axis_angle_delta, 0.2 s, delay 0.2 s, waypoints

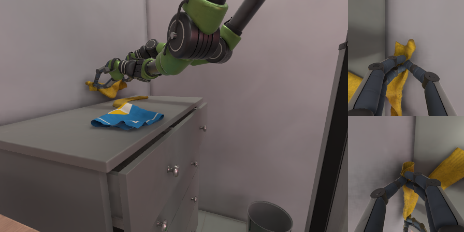R 818 -217 291, 51 18 -84, -82 -20 -53, 0, tips 0 -7 147, 12 5 147, -12 5 147. L 784 -6 285, 84 24 -48, 47 9 88, 0, tips 0 4 147, 12 -9 147, -12 -7 148. Base. Camera 90 542 328, 47 -85 -24, -88 -48 -2

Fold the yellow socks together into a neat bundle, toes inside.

right position: -2.0 -1.0 -3.3; rotation: -0.45 0.89 0.09 0.6; thumb: 0.0 1.2 -0.6; index: 0.0 -0.8 -0.4; middle: 0.0 -0.8 -0.4
left position: -3.6 -1.4 -4.1; rotation: 0.11 -0.99 -0.12 3.4; thumb: 0.0 -0.7 -0.3; index: 0.0 0.4 -0.2; middle: 0.0 0.7 -0.3
base: 0.0 0.0 0.0
